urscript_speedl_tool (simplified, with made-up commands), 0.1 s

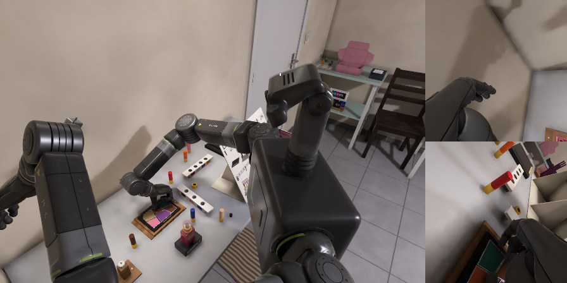R -203 864 730, 21 97 -15, 57 1 82, 28, tips 16 17 107, 17 77 108, 6 43 73, -10 40 64, -21 39 58. L -362 435 340, 0 100 0, 100 0 4, 96, tips 15 12 123, 21 -106 124, 4 -106 125, -13 -107 122, -28 -104 102. Base. Camera 1732, 1 58 81, 100 -1 0

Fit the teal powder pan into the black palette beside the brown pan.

right: speedl(in_tool([-0.012, -0.003, -0.047, 0.00, 0.00, 0.00]), a=5)
right: rq_move(174)
right: set_thumb([0.000, -0.010, 0.005])
right: set_index([-0.005, 0.009, 0.000])
right: set_middle([0.000, 0.001, 0.010])
right: set_ring([0.000, 0.000, 0.000])
right: set_little([0.000, 0.000, 0.000])
left: speedl(in_tool([0.000, 0.000, 0.000, 0.00, 0.00, 0.00]), a=5)
left: rq_move(0)
left: set_thumb([0.000, 0.000, 0.000])
left: set_index([0.000, 0.000, 0.000])
left: set_middle([0.000, 0.000, 0.000])
left: set_ring([0.000, 0.000, 0.000])
left: set_little([0.000, 0.000, 0.000])
set_base([0.000, 0.000, 0.00])
